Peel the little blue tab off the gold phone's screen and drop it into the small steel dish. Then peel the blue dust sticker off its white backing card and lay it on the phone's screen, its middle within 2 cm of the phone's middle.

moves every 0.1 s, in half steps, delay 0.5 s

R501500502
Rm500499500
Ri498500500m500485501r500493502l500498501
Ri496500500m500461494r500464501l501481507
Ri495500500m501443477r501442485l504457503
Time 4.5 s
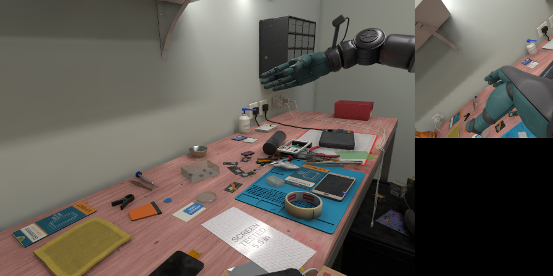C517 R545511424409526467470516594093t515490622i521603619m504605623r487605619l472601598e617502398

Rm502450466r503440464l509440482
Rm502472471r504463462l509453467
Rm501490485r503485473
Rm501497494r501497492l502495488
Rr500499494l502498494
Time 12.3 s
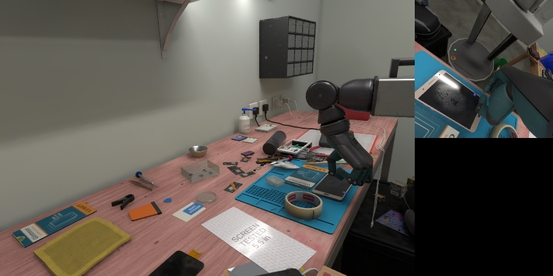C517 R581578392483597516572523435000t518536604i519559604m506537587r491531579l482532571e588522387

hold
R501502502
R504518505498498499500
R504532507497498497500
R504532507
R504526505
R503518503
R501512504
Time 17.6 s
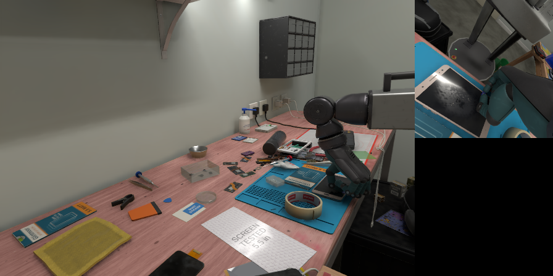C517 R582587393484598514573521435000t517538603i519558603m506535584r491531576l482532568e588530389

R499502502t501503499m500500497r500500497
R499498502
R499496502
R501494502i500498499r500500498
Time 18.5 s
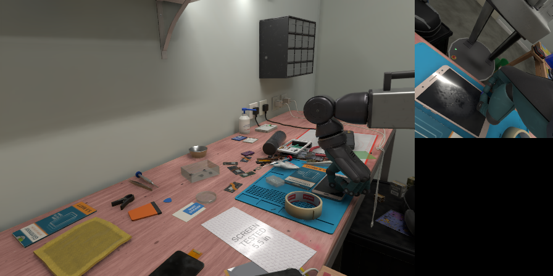C517 R581586393484598514573521435000t518541603i519557603m506533576r492529569l483531561e588529389

R500492500
R500498500t500499499
Rt501500498i501496497m500499497r500499496l501499498
Rt501501498m500498496l502499496
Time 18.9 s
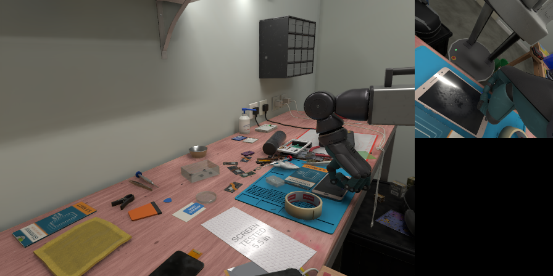C517 R582583393484598514573521435000t518541603i520555603m506534578r492529571l482531563e588527389

R494498508501504502500m500498496r501499496
R482492517506508507500m500498496r501499496l502499496
R467484530511514511500m500498496r500499496l501499496
R453478540515520517500m500499496r500499496
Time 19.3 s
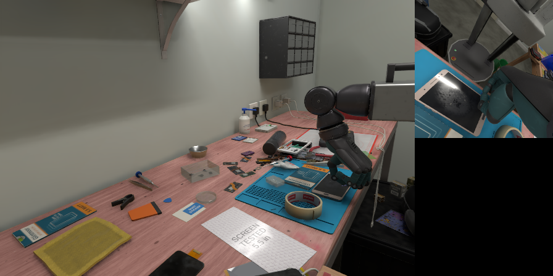C517 R581581393484598514573521435000t517542604i519554604m506536586r491531578l481533570e588525388

R448476544518524520500m500499497r500499496
R446474546520524521500m500500497r500500496l501501499
R446476546518526520500m500500497
R448480546516528520500
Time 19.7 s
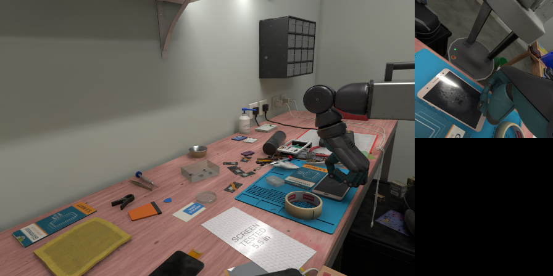C517 R580580394483597517570524433000t518541603i520553602m507534582r492530574l483531566e587524389

R450482545516528520500r500500497
R450484545514528521500
R454486542512530522500
R454486542512532520500
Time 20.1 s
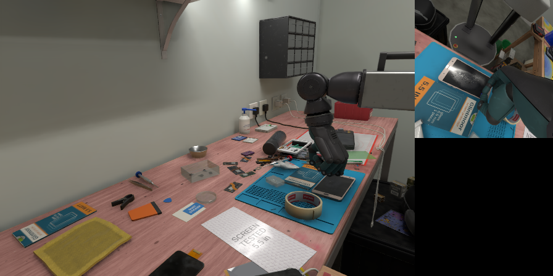C517 R568575404474591533554542427000t518541603i520553602m507533578r492529570l483531562e584518393

R455488541510530520500
R457488541508530521500
R459488540506532521500
R459490540506530521500
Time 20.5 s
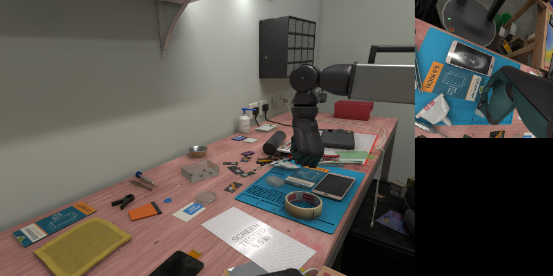C517 R557570415471582549531556423000t518541603i520553602m507533576r492529569l483531561e581514397

R461490538504530522500
R461490538504532522500
R463492537502530522500
R463494537500530523500
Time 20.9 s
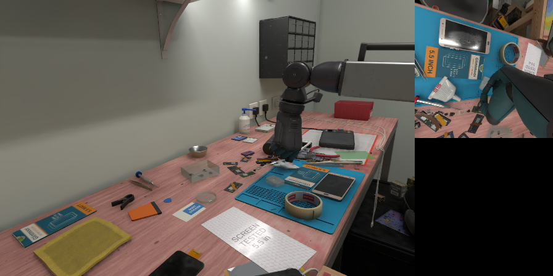C517 R547567424473574561503564423000t518541603i520553602m507533575r492529569l483531561e577513401

R463494537500530523500
R464496535498530521500
R466496534498530521500
R466496534496530524500
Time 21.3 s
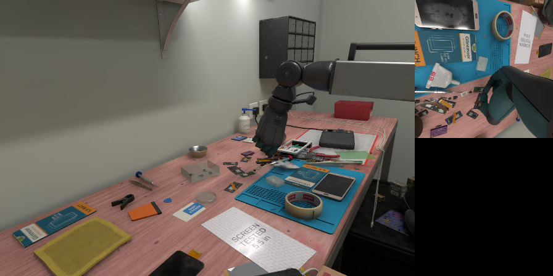C517 R538565433478568569475565428000t518541603i520553602m507533575r492529569l483531561e574512404

R468498534494528524500
R468498534494528524500
R468498534494528522500
R467500532492526523500
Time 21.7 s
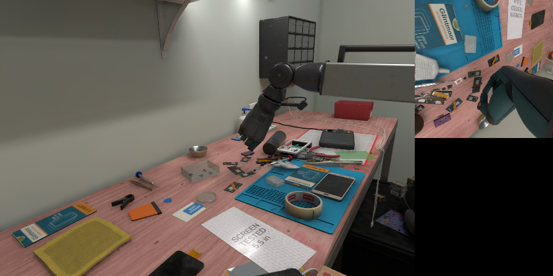C517 R530563441483566574449558437000t518541603i520553602m507533575r492529569l483531561e570513409

R469500531492526525500
R469502531492526525500
R471502531490526524500
R471502531488526524500
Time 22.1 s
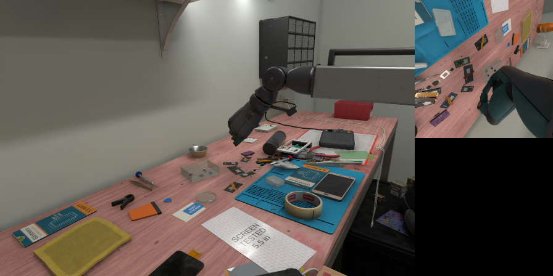C517 R523563448489566574427545449000t518541603i520553602m507533575r492529569l483531561e567515413

R471504529489524526500
R471504529489524526500
R473504530486524525500
R473506530486522525500
